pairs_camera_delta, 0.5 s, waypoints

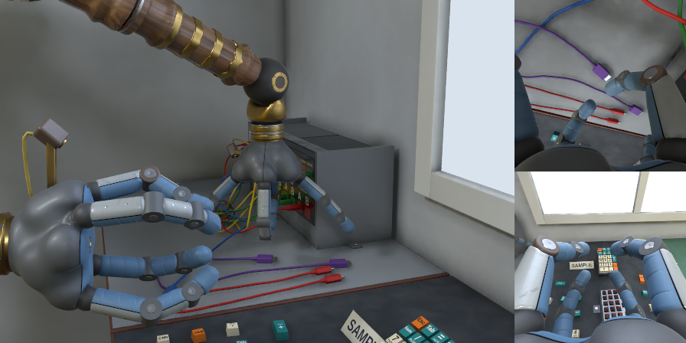R -60 72 563, 97 1 22, 11 85 -52, 55, tips 0 -37 179, 37 0 178, 0 38 178, -38 0 179. L 22 117 1011, 2 97 23, 13 -23 96, 28, tips 0 23 162, 146 0 158, 0 -24 162, -146 0 157. Base. Camera 1209, -3 -97 -23

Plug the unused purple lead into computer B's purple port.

R: position x=+0 y=+0 z=+0 grip=+1 thumb thumb_x=+0 thumb_y=-1 thumb_z=+0 index index_x=+0 index_y=+0 index_z=+0 middle middle_x=+0 middle_y=+0 middle_z=+0 ring ring_x=+0 ring_y=+0 ring_z=+0 | L: position x=-1 y=+52 z=+24 rotation rx=-0.2 ry=-5.0 rz=-1.5 grip=+1 thumb thumb_x=+0 thumb_y=+1 thumb_z=+0 index index_x=-1 index_y=+0 index_z=+1 middle middle_x=+0 middle_y=-1 middle_z=+0 ring ring_x=+0 ring_y=+0 ring_z=+1
